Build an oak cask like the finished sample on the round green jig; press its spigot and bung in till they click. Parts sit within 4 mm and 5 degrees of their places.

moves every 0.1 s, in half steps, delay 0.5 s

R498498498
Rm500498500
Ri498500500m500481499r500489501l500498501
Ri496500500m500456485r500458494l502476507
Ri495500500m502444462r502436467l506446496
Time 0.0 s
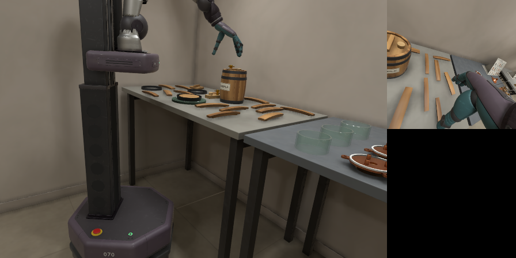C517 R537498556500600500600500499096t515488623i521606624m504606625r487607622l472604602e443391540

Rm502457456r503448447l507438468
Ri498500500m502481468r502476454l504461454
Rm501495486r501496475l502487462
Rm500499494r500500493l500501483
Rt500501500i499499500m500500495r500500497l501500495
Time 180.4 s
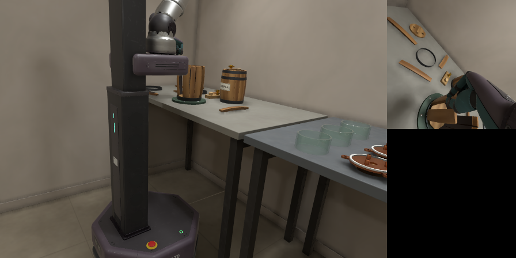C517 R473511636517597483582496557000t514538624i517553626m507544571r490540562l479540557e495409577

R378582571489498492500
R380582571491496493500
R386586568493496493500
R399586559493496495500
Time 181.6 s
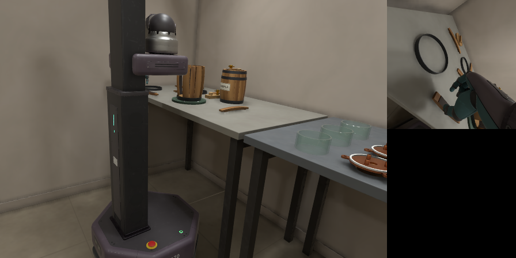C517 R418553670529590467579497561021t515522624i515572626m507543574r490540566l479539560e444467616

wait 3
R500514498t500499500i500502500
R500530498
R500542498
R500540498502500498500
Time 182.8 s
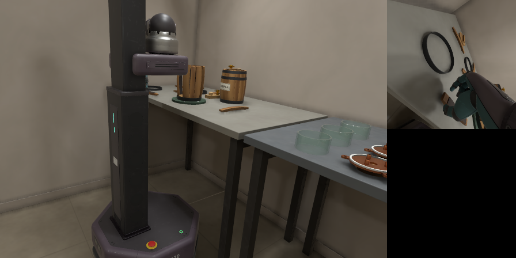C517 R418560671529590467579497562023t515521624i515574626m507543574r490540566l479539560e441472616

R500500498
Ri500493499
Rt500504500i500493499
Rt500504500i500494500
Rt500504500
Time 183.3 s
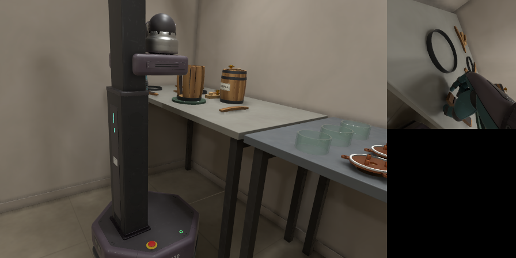C517 R418564671530590468579496562022t515521624i515573626m507543574r490540566l479539560e440475615

R503498496t500502500i500499500
Rt501506498i501494497m500500499r500500499l500500499
Rt502511497i502489496m500500497r500500497l500500497
R500498498t501512497i502488496
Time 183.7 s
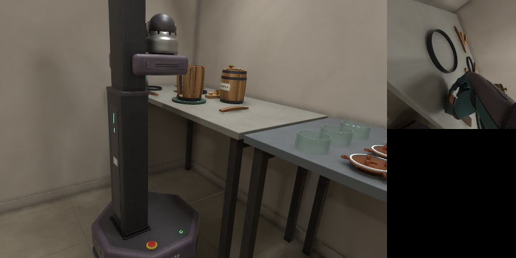C517 R418564671530590468579496562013t515526624i515565625m507543574r490540566l479539560e440475615

Rt501513497m500500497r500500497l501500497
Rm500500497r500500497l501501498
Rm500500497l501501498
Rm500500497r500500497l500500498
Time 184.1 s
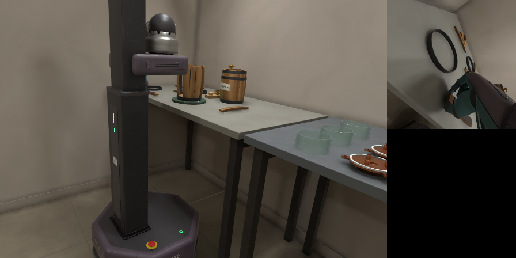C517 R418564671530590468579496562011t515527625i515563626m507543574r490540566l479539560e441475616

hold
Rm500500497r500501497l500500498
hold
Rm500500497l500501498
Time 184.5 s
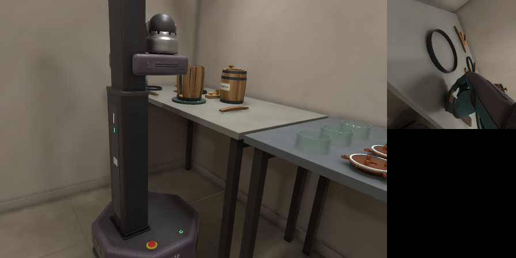C517 R418564671530590468579496562010t515528624i515562625m507543569r490540561l479540555e440475616

R500494498
R503472496502500502500m500501498r499501499l500501498
R503444494505500507500
R507416493509500509500
R507400491511500509500m500501499r500501499
R510394487511500511500
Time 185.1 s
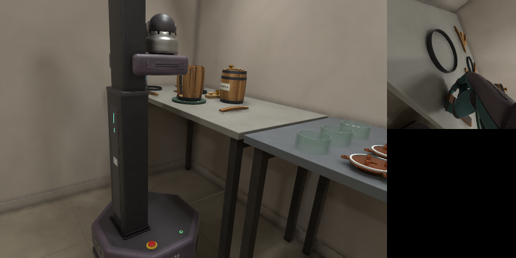C517 R418564671530590468579496562010t515528624i515562625m507543565r491541558l479541552e440475616

R512392483511500511500
R517394478510500513500
R522396473512500514500
R529402465514500516500
